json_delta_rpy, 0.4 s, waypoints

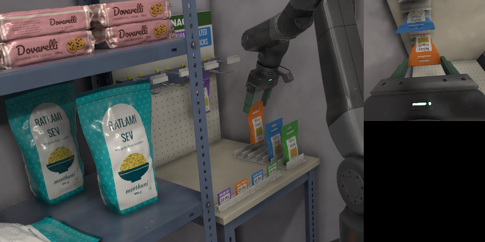R 638 -87 189, 35 13 -93, -35 94 0, 83. Base. Camera -539 658 547, 89 -36 -27, -40 -91 -10

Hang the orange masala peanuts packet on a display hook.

{"arm": {"position": {"x": -19.6, "y": 133.3, "z": 50.5}, "grip": 0.74}, "base": {"forward": -0.1, "left": 0.0, "turn_left": 0.0}}
